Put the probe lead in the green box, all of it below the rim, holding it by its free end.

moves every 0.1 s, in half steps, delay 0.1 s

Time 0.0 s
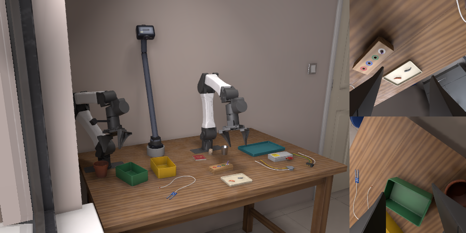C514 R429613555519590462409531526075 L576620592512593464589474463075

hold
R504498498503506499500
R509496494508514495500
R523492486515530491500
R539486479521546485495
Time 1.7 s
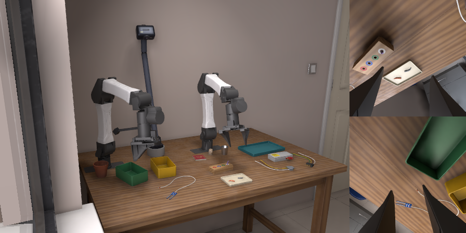C514 R459621546510599490528506596047 L576620592512593464589474463075

R556528490520586491500
R555526492519586493496
R553522491519586493500
R551522489517586492496
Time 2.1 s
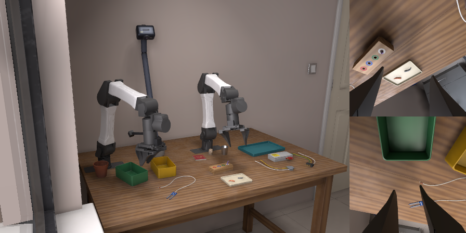C514 R467625545510599497571495570038 L576620592512593464589474463075

R550522488519586493500
R545520488519586493497
R543518487520586494500
R542516486520586494500
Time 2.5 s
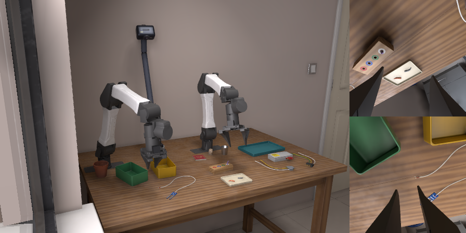C514 R474629544513599502596487526031 L576620592512593464589474463075

R541514483521586492500
R538514484521586492500
R533518485524584491500
R525524490529584495497
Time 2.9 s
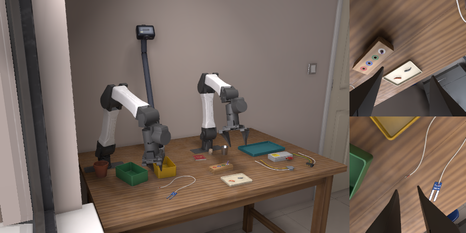C514 R481630542520598506595482475031 L576620592512593464589474463075

R518530494533582497500
R517532496535582496500
R513534498535578496500
R508534503533570497500
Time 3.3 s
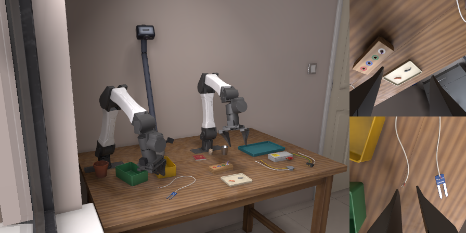C514 R484635541526596513572490431028 L576620592512593464589474463075

R503526502528556496500
R501518503521540497500
R502506501512526496500
hold
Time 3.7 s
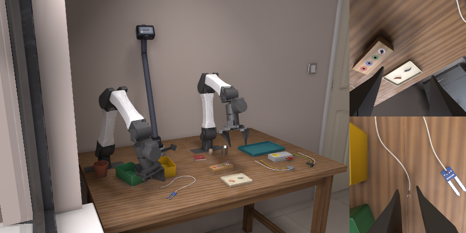C514 R484639542531593519551500414028 L576620592512593464589474463075

hold
R501498498
R503508499
R507522500
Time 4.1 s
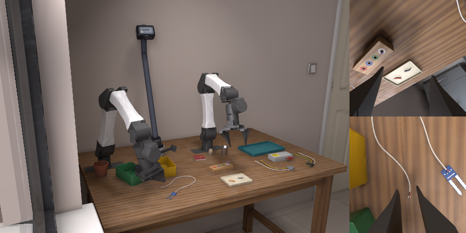C514 R485640542532593518550500413028 L576620592512593464589474463075

R509534501
R509544501
R507544504
R506540506
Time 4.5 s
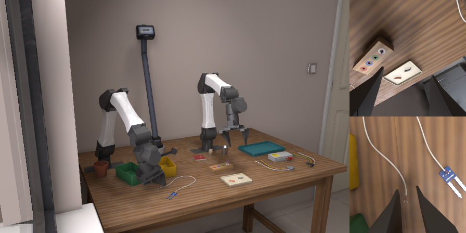C514 R486645541533593517549499413028 L576620592512593464589474463075

R503532507
R503526507
hold
R503522507502500501472
hold
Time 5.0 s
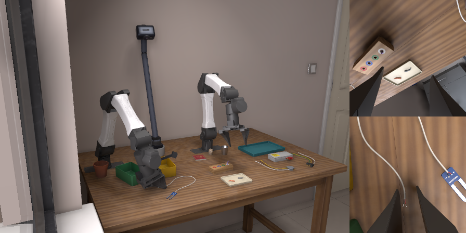C514 R486647541533593517549499413028 L576620592512593464589474463075

R503522502500500500500
hold
hold
R502522501
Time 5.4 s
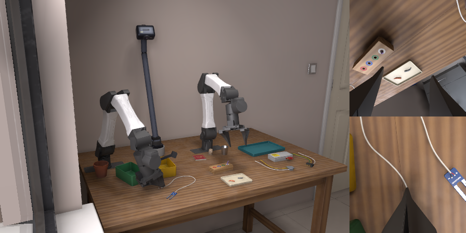C514 R486647541534592518549499413000 L576620592512593464589474463075

hold
hold
hold
R498508503501496503500
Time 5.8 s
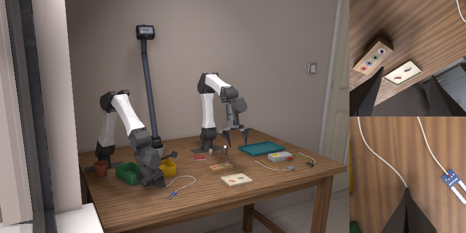C514 R487647541535592517549498413000 L576620592512593464589474463075

R496488502498492503500
R498452499489484503500
R503420492481478500500
R505422489480482497500
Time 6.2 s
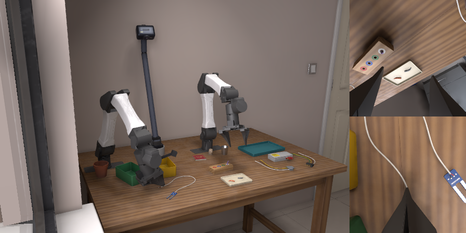C514 R486643541531593517555497416000 L576620592512593464589474463075

R505444492
hold
hold
hold
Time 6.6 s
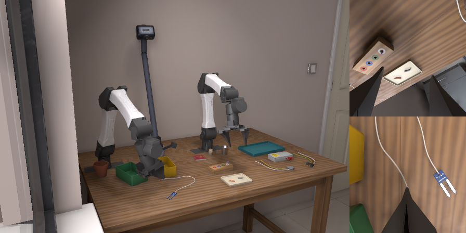C514 R486637540532594514558493419000 L576620592512593464589474463075

R503444492479488499500
R505400484464480501500
R505360477450474504500
R504346474445474506500
R499348476448472508500
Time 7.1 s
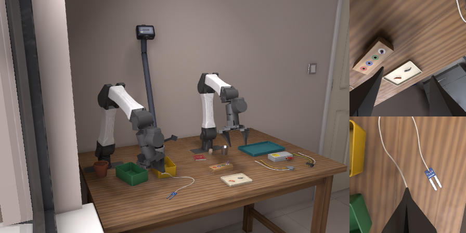C514 R487622538529596500566479428000 L576620592512593464589474463075

R497352479451472510500
R495356478455470508500
R498356477457470504500
R500362477457468497500
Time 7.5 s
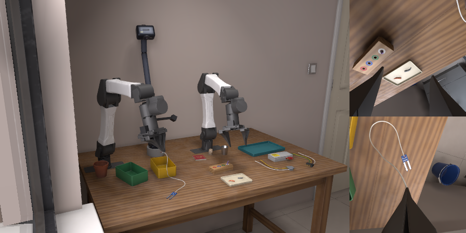C514 R487598533528593477577464447000 L576620592512593464589474463075

R503370476458468492500
R503378480455468489500
R504382482452468487500
R502388482448472484500
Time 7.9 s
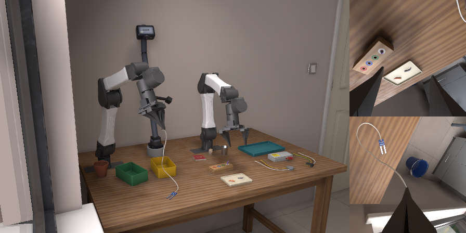C514 R487575529539582459581448474000 L576620592512593464589474463075

R501386479445474482500
R499378483441478482500
R496368488439480481500
R493362493437482480500
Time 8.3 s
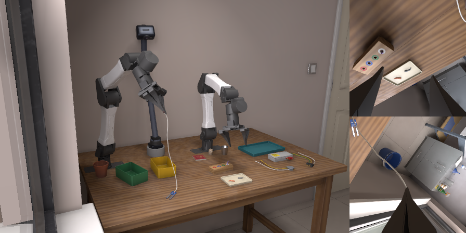C514 R488558526553565445579438503000 L576620592512593464589474463075

R491362499436482482500
R479368511438484485500
R467378527444486491500
R450394547450486497500
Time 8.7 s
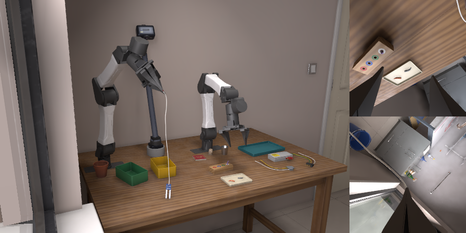C514 R486538526564539434571438532000 L576620592512593464589474463075

R436410561454488502500
R426428574460488508500
R423448582465488511500
R422474581472490518500
